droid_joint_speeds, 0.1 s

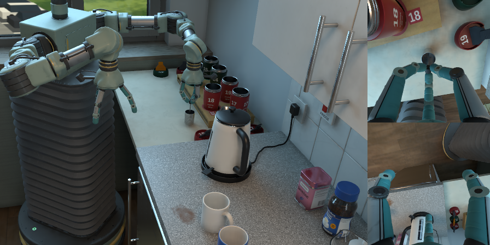R joints 107 56 -83 108 -125 135 95, 439 -300 1124, 0 0 -100, 0 100 0, 142, tips 0 -82 147, 71 41 147, -71 41 147. L joints 94 33 -96 90 -120 104 -11, 547 177 971, 0 0 -100, 83 -56 0, 10, tips 0 11 146, 12 -7 146, -12 -7 146. Torso joints 381. Base. Camera 1125 -1365 1827, -31 80 -51, 91 40 6

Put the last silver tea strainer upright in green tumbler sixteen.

[0.00, 0.00, 0.00, 0.00, 0.00, 0.00, 0.00, 0.00, 0.000, 0.000, 0.000, 0.000, 0.000, 0.000, 0.000, 0.000, 0.000, 0.34, 0.08, 0.00, 0.01, 0.14, 0.28, -0.13, 1.00, 0.000, 0.000, 0.000, 0.000, 0.000, 0.000, 0.000, 0.000, 0.000, 0.000, 0.000, 0.000, 0.00]
